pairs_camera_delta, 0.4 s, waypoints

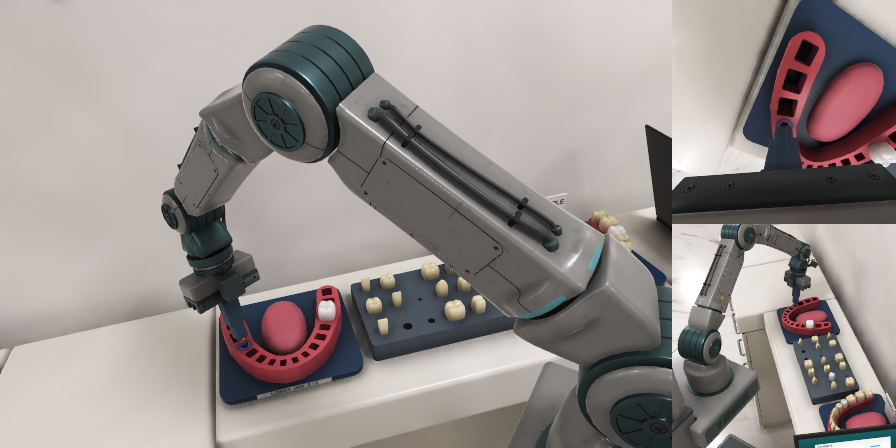R -159 174 812, 23 90 37, 72 -42 56, 0. Base. Camera 627, -11 -85 -52

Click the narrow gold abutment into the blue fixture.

position x=+0 y=-1 z=-1 grip=+20 | base forward=+0 left=+0 turn_left=+0.0
